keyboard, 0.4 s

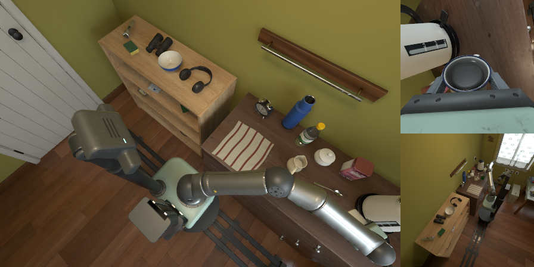R 633 885 -46, 44 86 25, -75 50 -43, 80. Base. Camera 1844, -2 92 40, 100 2 0

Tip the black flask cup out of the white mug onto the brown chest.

> d6 f12 w2 i5 e23 j14 x10
